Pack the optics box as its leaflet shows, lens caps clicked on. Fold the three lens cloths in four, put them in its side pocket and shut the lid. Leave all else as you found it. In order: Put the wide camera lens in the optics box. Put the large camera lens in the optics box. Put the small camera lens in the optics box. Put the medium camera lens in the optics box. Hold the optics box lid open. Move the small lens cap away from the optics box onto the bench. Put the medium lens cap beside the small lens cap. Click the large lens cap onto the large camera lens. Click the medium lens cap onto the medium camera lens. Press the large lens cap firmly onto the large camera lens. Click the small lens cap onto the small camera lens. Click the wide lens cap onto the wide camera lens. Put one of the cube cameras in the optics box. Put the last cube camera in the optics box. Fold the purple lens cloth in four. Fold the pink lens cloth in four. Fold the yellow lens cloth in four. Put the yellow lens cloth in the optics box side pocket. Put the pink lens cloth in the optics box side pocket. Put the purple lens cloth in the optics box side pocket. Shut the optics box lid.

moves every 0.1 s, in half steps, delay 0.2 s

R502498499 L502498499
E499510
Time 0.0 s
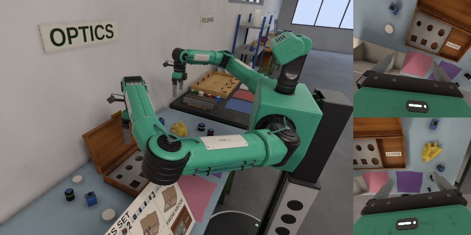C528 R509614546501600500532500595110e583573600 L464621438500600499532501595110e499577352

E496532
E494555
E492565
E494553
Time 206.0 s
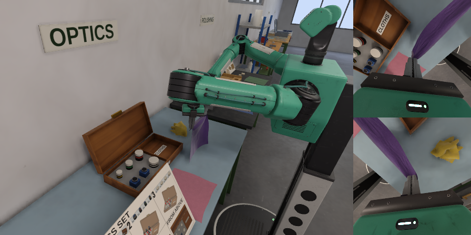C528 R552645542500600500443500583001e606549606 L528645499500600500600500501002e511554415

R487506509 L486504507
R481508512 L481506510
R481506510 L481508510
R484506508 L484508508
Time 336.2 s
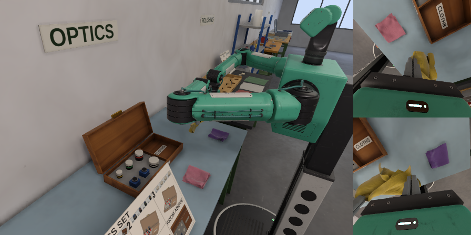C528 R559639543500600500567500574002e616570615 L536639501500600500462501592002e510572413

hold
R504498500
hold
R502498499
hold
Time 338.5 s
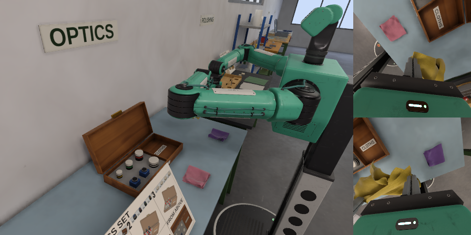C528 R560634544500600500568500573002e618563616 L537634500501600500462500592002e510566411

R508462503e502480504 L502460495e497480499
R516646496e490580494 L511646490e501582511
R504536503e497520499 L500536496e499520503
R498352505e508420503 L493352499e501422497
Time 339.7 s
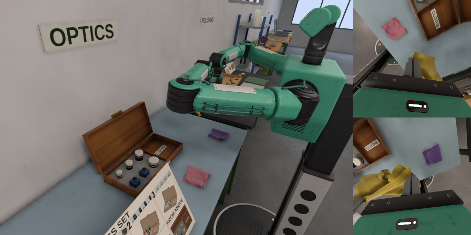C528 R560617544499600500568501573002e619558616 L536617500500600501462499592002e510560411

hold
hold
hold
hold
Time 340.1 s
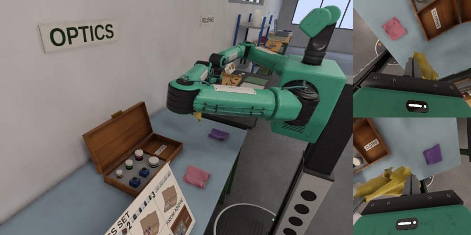C528 R559618545500600499568501573002e619559616 L535618501501600501462500592002e510561411

hold
hold
hold
hold
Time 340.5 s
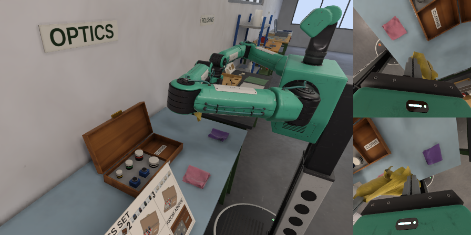C528 R560618544499600499568501574002e619558616 L536618500500600501462499592002e510561411

hold
hold
hold
hold
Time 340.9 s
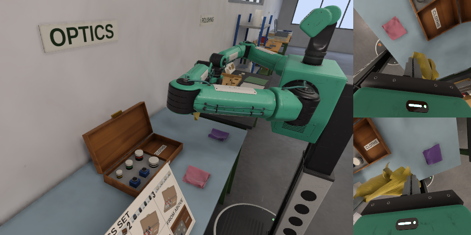C528 R560618544499600499568501573002e619559616 L536618500501600501462499592002e510561411

hold
hold
hold
hold
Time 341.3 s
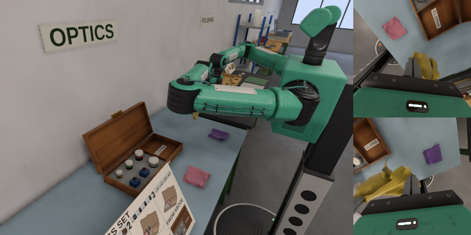C528 R560618544499600499568501574002e619559616 L536618500501600501462499592002e510561411

hold
hold
hold
hold
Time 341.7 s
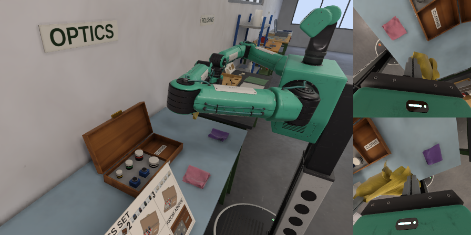C528 R560618544499600499568501574002e619558616 L536618500501600501462499592002e510561411

hold
hold
hold
hold
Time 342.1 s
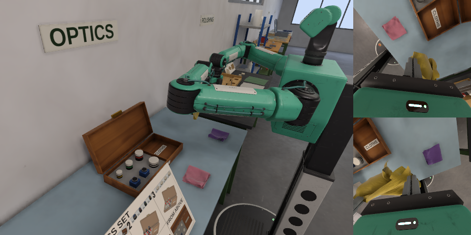C528 R560618544499600499568501574002e619558616 L536618500501600501462499592002e510561411

hold
hold
hold
hold
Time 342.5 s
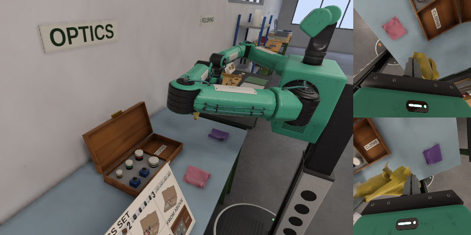C528 R560618544499600499568501574002e619558616 L536618500501600501462499592002e510561411

hold
hold
R500502496
R497504490502500499531
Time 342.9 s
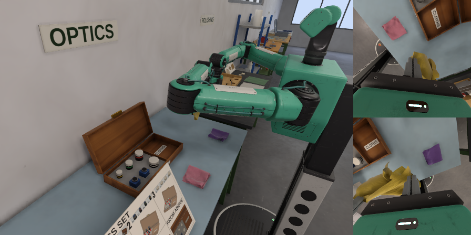C528 R560618544499600499568501574002e619558616 L536618500501600501462499592002e510561411

R498504492
hold
hold
R502496499500500500505
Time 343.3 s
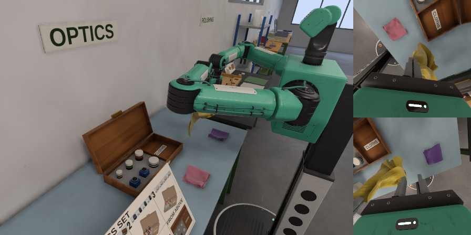C528 R559619543500600500568500573033e617559615 L535618500500600500461500592002e510561411

R505478504
R507460514500496500500 L502498499500502500500
R517460545500486500500 L505496502500506500500
R529474573500474500500 L508492507500510500500
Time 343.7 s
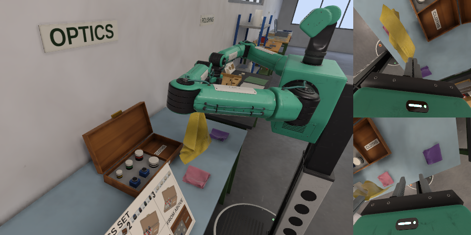C528 R559616544500600500568500574038e618558615 L535618500500600500462500592002e510561411

R539496586500468500500 L510490511500512500500
R542516584502466499500e581514534 L511488512500514500500
R540540576502468499500e576522528 L511488512500514500500
R535558567502470499500e568532523 L512488510500514500500
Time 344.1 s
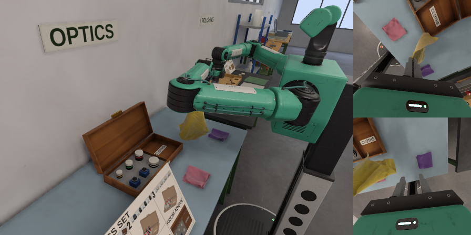C528 R565612560500600500551500586038e631558622 L537617502500600500469500595002e510560412

R529576555503472501500e553536515 L511488508500514500500
R523582540501474502500 L509488509500514500500
R516578526500480500500 L508490507500514500500
R508564511500486500500 L507492505501512502500
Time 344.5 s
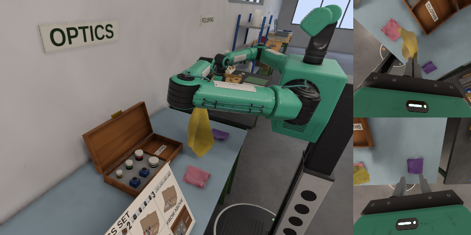C528 R572627574500600500531500595038e647564627 L539614504500600500480500598002e510559416

R504536503502492499500
R502510499 L503498496500502500500
hold
L503520496
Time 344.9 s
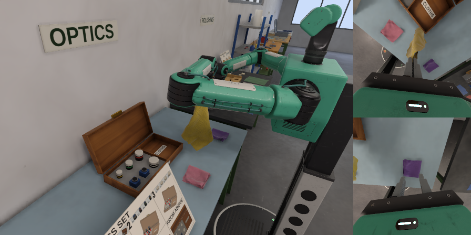C528 R574638577500600500522500598038e650570628 L540613506500600500486500599002e510558418

L500628500
L500700500
L501528497
L501338497e501410493
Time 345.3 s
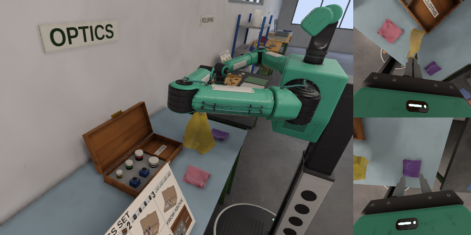C528 R574638577500600500522500598038e650570628 L540632506500600499487501599002e510565418

L505460497e498474496
L507650496e500580509
L499534498
L496344497502500499500
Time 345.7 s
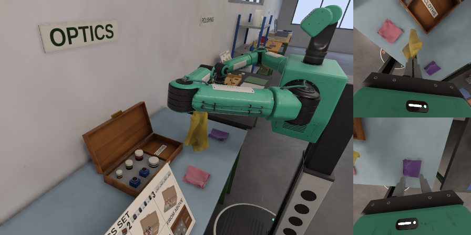C528 R575638577500600500522500598038e650570628 L540631506500600499487501599002e510564418

R503496496 L503462496
L509652495e500580509
Re495502498 L503534496e499514503
L496344497e502420495
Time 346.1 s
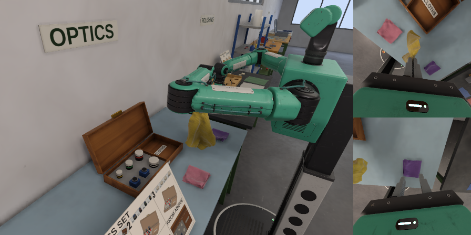C528 R574638577500600500522500598038e650570628 L540630506500600500487500599002e510564418

Re497496499 L501462497e500482496
L509654495e501586511
Re496500500 L503534496e499520503
L496322497e502404490
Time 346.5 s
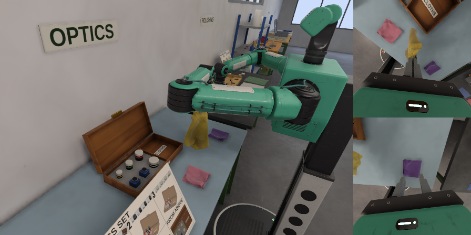C528 R574638577500600500522500598038e650570628 L540630506500600500487500599002e510564418

L503332494e504412495
L511448494
L504504495
hold
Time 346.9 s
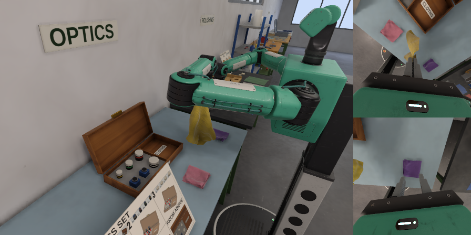C528 R574638577500600500522500598038e650569628 L540612506500600500487500599002e510557417

hold
L503500496
hold
hold
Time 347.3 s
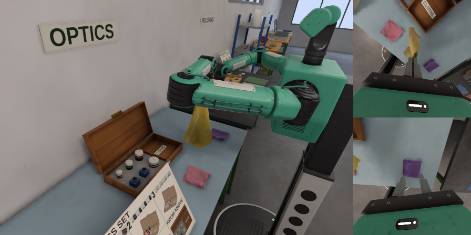C528 R574638577500600500522500598038e650569628 L539613506500600500487500599002e510558417

hold
hold
hold
hold
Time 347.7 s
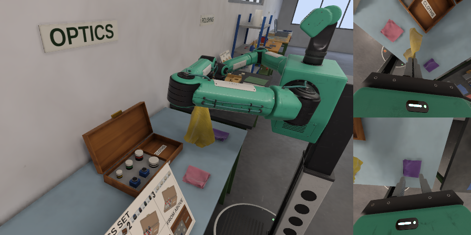C528 R574638577500600500522500598038e650569628 L540613506500600500487500599002e510558417

hold
hold
R500498496
hold
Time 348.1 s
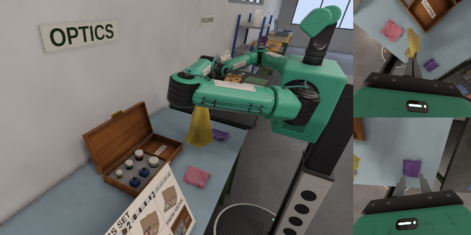C528 R574638577500600500522500598038e650569628 L540613506500600500487500599002e510558417

R501498497
hold
hold
hold
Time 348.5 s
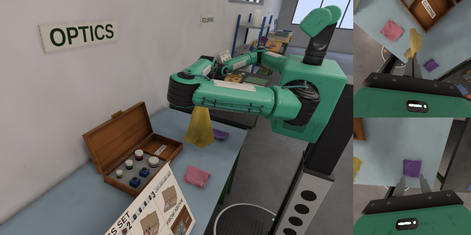C528 R574638577500600500522500598038e650569628 L540613506500600500487500599002e510558417

hold
hold
hold
hold
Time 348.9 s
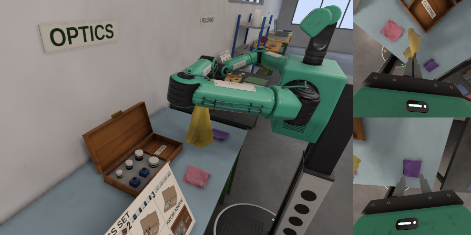C528 R574638577500600500522500598038e650569628 L540613506500600500487500599002e510558417

hold
hold
hold
hold
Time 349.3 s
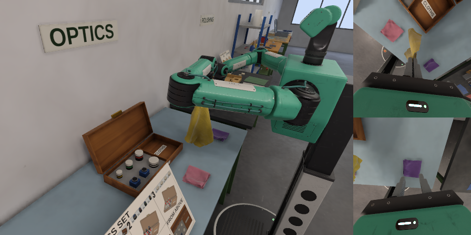C528 R574638577500600500522500598038e650569628 L540613506500600500487500599002e510558417

hold
hold
hold
hold
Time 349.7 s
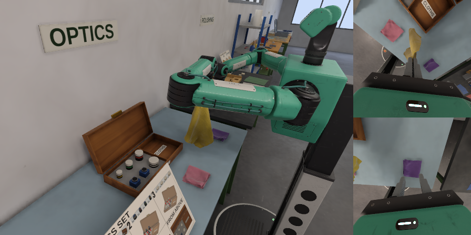C528 R574638577500600500522500598038e650569628 L540613506500600500487500599002e510558417

hold
hold
hold
hold
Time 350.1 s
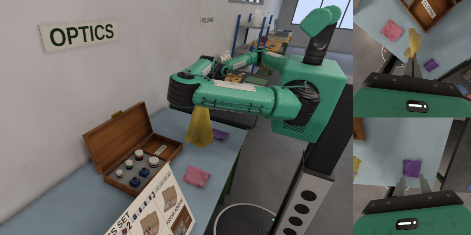C528 R574638577500600500522500598038e650569628 L540613506500600500487500599002e510558417

hold
hold
hold
hold
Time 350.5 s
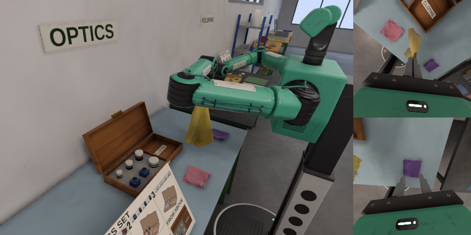C528 R574638577500600500522500598038e650569628 L540613506500600500487500599002e510558417

hold
hold
hold
hold
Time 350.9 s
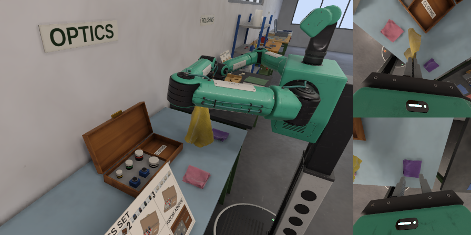C528 R574638577500600500522500598038e650569628 L540613506500600500487500599002e510558417

hold
hold
R509508504500498500500 L519500506500506500500
R515520510500496500500 L538504516500510500500
R517528516 L553508524500510500500
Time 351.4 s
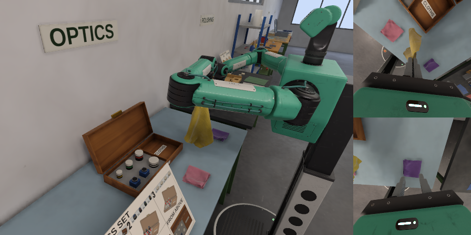C528 R574638577500600500522500598038e650569628 L540613506500600500487500599002e510558417

R519532519501496502500 L562510528500512500500
R523536522500496500500 L568512530500512500500
R525540521500496500500 L573512531500510500500
R526540523500496500500 L575510531502512499500
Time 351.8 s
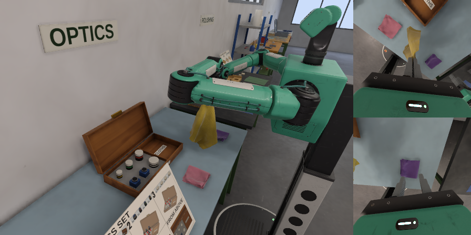C528 R577644580500600500519500598038e654572628 L550615511500600500495500600002e511559427

R525538521500496500500 L575510531502512499500
R522536520 L570510529500510500500
R521534518501496502500 L564510527500512500500
R517528516 L554508521502512499500
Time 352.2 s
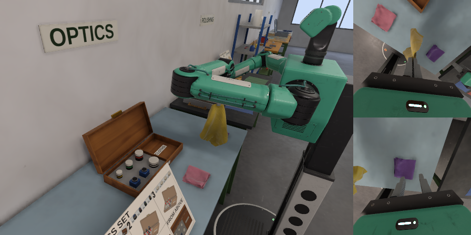C528 R582653586500600500516500599038e661575629 L566618519500600500504500600002e513560443

R515520510500496500500 L542506516502510499500
R508510503 L523502506500506500500
L506502499
L494512492
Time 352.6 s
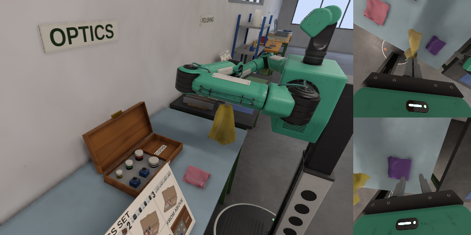C528 R586660590500600500513500599038e665577629 L578620525500600500512500599002e517561455

L485524490
L476528485
L468530478
L459534474e483516455
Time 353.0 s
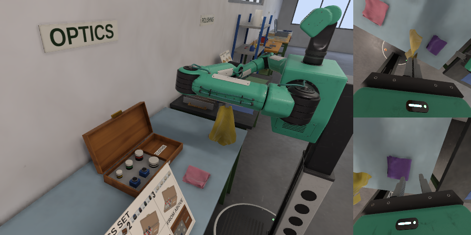C528 R586661590500600500513500599038e666577629 L578623524500600500513500599002e517563454

L456536471e485516454
L453542471e485518451
Re496500500 L450548470
L448548471
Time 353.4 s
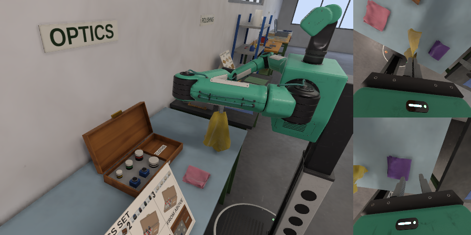C528 R586661590500600500513500599038e666576629 L569631519500600500513500599002e514567445

L449554468
L448558466
L446558467
L447560469
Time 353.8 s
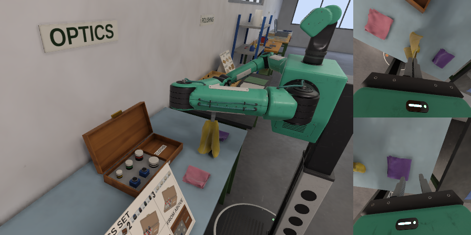C528 R586661590500600500513500599038e666576629 L558642513500600499513500599002e511572434

L448560471
L447562469
L447560469
L449560468
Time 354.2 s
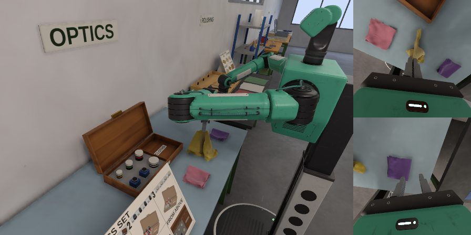C528 R586661590500600500513500599038e666576629 L546656506501600499513501599002e511579423

L450560470503500501500
L451558472
L454554472
L456548476
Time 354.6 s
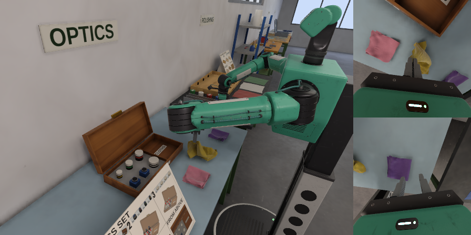C528 R586661590500600500513500599038e666576629 L534670500500600500513500599002e511584415

L460544476
L466534477
L473524483
L483512489
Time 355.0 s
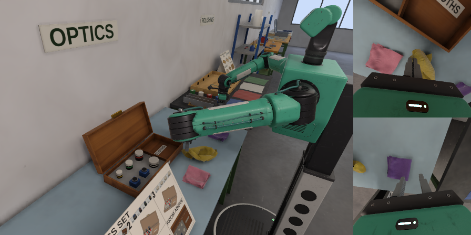C528 R586661590500600500513500599038e666576629 L524682494500600500513500599002e513589410

hold
hold
L502498499
hold
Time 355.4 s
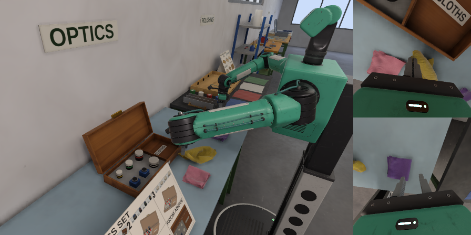C528 R586661590500600500513500599038e666576629 L520685492500600500513500599002e513590408

hold
R498500483500514500500
R493500465500526500500
R491502453500530500500
R490504447500532500500
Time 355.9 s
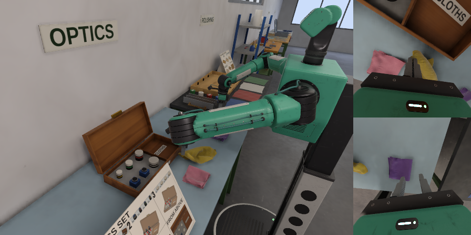C528 R586661588500600500520500598038e665577629 L520685492500600500513500599002e513590408

R490506442500530500500
R488506439500530500500
R487508432500530500500e443518490
R485512429500530500500e440518489
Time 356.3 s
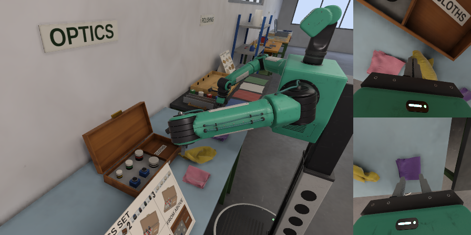C528 R583662576500600500543500590038e657580628 L520685492500600500513500599002e513590408

R486514426498532501500e439526483
R486516422498532501497e436534477
R485518420500530500500e432534475
R483518421500530500500
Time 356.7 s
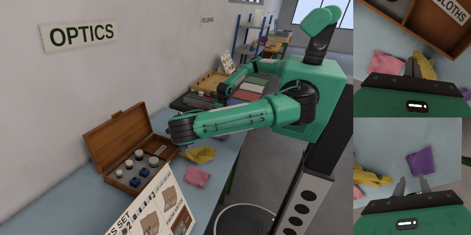C528 R580665560500600500563500578037e644584625 L520685492500600500513500599002e513590408

R483520421500532500500
R484522418498532501500
R485522420499530503500
R486522422500530500500
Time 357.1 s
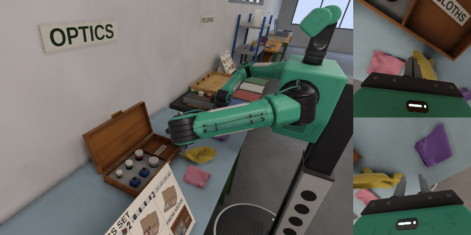C528 R576670543500600500580500560035e629593618 L520685492500600500513500599002e513590408

R485522424500530500500
R485522429500530500500
R488522434498530501500
R490522438498532501500
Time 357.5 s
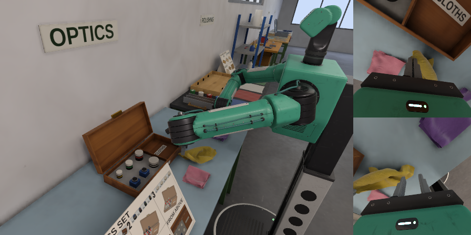C528 R572675526500600501591499541035e616603607 L520685492500600500513500599002e513590408

R489520445501532502500
R491516448501530502500
R493514456498530501500
R495514464498528501500
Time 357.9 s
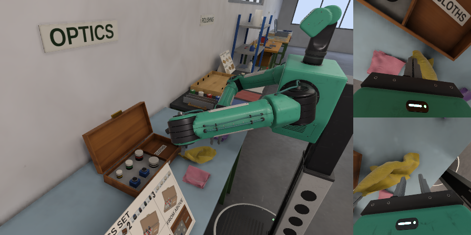C528 R569680512500600501599500517035e608612597 L520685492500600500513500599002e513590408

R498508479500516500500
R501500493500506500500
hold
hold
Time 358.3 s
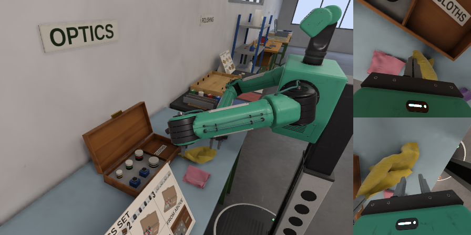C528 R568683506501600500600499501035e606617590 L520685492500600500513500599002e513590408

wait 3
R503500501
R502500504
hold
R503498501
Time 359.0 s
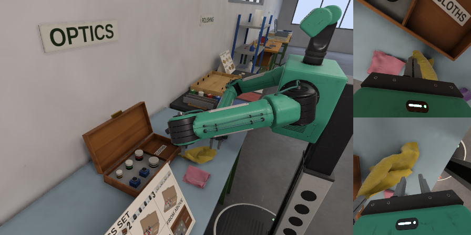C528 R568683506500600500600500501035e606617590 L520685492500600500513500599002e513590408

hold
hold
R488520495500496500500
R475542491500492500497
R471556488501490502500
